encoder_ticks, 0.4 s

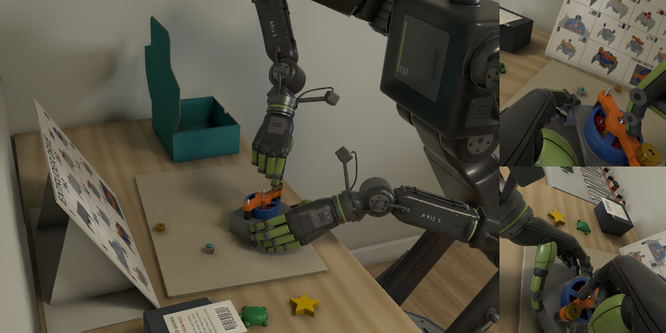R joints 113 20 -135 118 43 -24 74, 400 -1 915, 1 -1 -100, 54 84 0, 16, tips 15 25 124, 15 68 125, 6 43 74, -10 40 66, -22 39 59. L joints -13 12 -23 120 -4 -38 79, 423 48 848, 41 -74 -54, -88 -48 -1, 96, tips 16 15 121, 22 -111 121, 5 -111 125, -12 -103 122, -28 -104 103. Torso joints 445. Base. Camera 826 994 1529, -30 -83 -48, -95 32 5
3328,2270,509,3387,2539,1780,2886,16,15,25,124,15,68,125,6,43,74,-10,40,66,-22,39,59,1897,2181,1789,3410,2000,1610,2950,96,16,15,121,22,-111,121,5,-111,125,-12,-103,122,-28,-104,103,445,0,0,2048

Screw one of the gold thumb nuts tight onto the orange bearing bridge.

3386,2213,419,3335,2578,1977,2778,15,15,25,124,15,68,125,6,43,74,-10,40,66,-21,39,59,1898,2182,1790,3410,2003,1608,2952,96,15,4,123,19,-97,125,4,-99,126,-11,-102,122,-28,-104,103,444,0,0,2048
